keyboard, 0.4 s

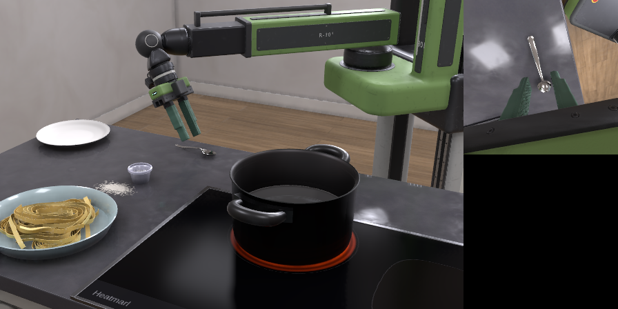R -112 583 1511, 40 86 -31, 61 0 79, 34. Camera 624, 0 39 92, 100 0 0

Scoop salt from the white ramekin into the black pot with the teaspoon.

> f21
